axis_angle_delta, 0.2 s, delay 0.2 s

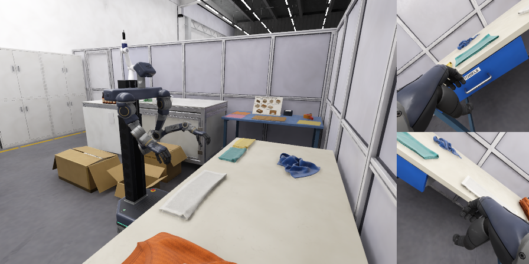R 457 -286 842, 18 14 -97, 97 10 20, 44, tips 15 17 124, 21 76 126, 4 76 125, -13 77 122, -27 79 109. L 462 234 807, 45 -9 -89, -89 3 -45, 47, tips 15 -16 124, 21 -78 125, 4 -78 125, -13 -78 121, -27 -80 109. Base. Camera 1226 -1247 1346, -47 85 -25, 87 49 1

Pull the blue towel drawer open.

right position: 0.1 0.0 -0.1; thumb: 0.0 0.0 0.0; index: 0.0 0.0 0.0; middle: 0.0 -0.1 -0.1; ring: 0.0 -0.1 0.0; little: 0.0 -0.1 0.0
left position: 2.9 -1.3 -4.0; rotation: 0.07 -0.98 0.20 17.2; gripper: 4.8; thumb: 0.0 0.0 0.0; index: 0.0 0.0 0.0; middle: 0.0 0.1 0.0; ring: 0.0 0.0 0.0; little: 0.0 0.0 0.0
base: 0.0 0.0 0.0
